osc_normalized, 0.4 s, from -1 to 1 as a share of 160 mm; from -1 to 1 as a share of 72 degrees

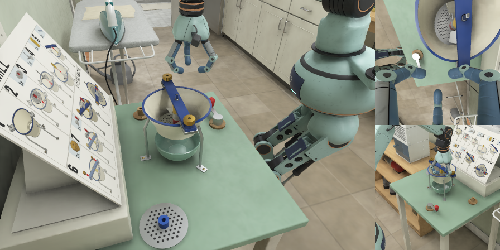R 444 262 951, 0 0 -100, 96 -29 0, 47, tips 0 -32 132, 28 15 132, -27 17 132. Camera 392 900 1263, 7 -78 -62, -99 -10 2

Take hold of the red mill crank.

[-0.368, -0.121, -0.238, 0.001, 0.000, 0.459, 0.33, 0.000, 0.000, 0.000, -0.003, 0.004, 0.006, 0.000, 0.000, 0.000]
